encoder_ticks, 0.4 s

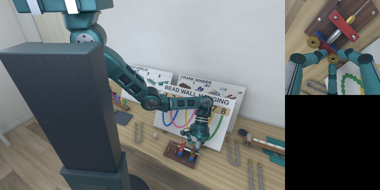R joints 81 33 56 -38 -101 -74, 86 -454 83, 0 0 -100, 98 -18 0, 25, tips 0 -21 153, 18 10 153, -19 11 152. Torso joints 840. Base. Camera -426 -240 738, 83 10 -56, 10 -99 -3
2968,2418,2686,1616,894,1206,25,0,-21,153,18,10,153,-19,11,152,840,0,0,2048

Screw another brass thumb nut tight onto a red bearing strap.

2981,2267,2938,1673,1195,656,30,0,-24,153,21,11,152,-21,12,152,840,0,0,2048
